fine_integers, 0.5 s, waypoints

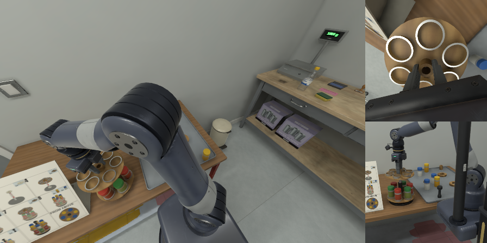R 372 333 204, 1 0 -100, 81 -58 0, 27. Base. Camera 13 118 708, 63 -32 -71, -45 -89 0
37185,33280,20445,27951,14323,106,2745,0,0,0

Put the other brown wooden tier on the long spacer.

37237,33248,19374,27964,14285,96,1814,0,1,0
